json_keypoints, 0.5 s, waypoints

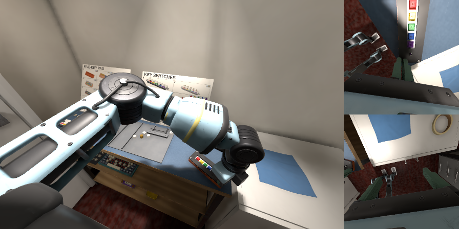R 414 -378 200, 0 0 -100, 0 -100 0, 110. L 424 -82 37, 0 0 -100, 73 -68 0, 5. Base. Camera 193 28 472, 76 25 -60, 32 -95 0
{"right": {"points": [414.4, -377.5, 320.4, 414.5, -312.6, 200.4, 414.4, -442.6, 200.4]}, "left": {"points": [424.2, -82.0, 157.0, 433.5, -90.4, 37.0, 415.3, -73.6, 37.0]}, "base": [0.0, 0.0, 0.000]}

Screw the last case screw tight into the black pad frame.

{"right": {"points": [414.6, -377.5, 320.4, 414.6, -312.5, 200.4, 414.5, -442.5, 200.4]}, "left": {"points": [424.3, -81.5, 155.9, 421.8, -91.6, 35.9, 427.0, -72.2, 35.9]}, "base": [-0.1, 0.1, 0.000]}
